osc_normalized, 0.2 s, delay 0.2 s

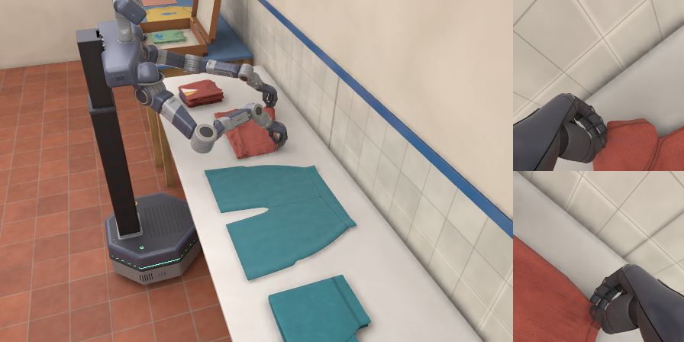R 631 -268 36, 7 0 -100, 100 0 7, 0, tips 16 42 122, 21 57 125, 4 56 125, -13 52 122, -28 54 110. L 706 32 55, 7 0 -100, -100 1 -7, 0, tips 16 -43 122, 21 -57 125, 5 -55 124, -13 -53 122, -28 -55 110. Base. Camera -56 -1881 1226, 27 74 -62, 94 -33 1

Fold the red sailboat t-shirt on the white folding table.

[-0.010, -0.004, 0.013, 0.001, -0.026, 0.000, 1.00, 0.000, 0.000, 0.000, 0.000, 0.000, 0.000, 0.000, 0.000, 0.000, 0.000, 0.000, 0.000, 0.000, 0.000, 0.000, -0.017, 0.002, 0.026, 0.000, 0.000, 0.000, 1.00, 0.000, 0.000, 0.000, 0.000, 0.000, 0.000, 0.000, 0.000, 0.000, 0.000, 0.000, 0.000, 0.000, 0.000, 0.000, 0.000, 0.000, 0.000]
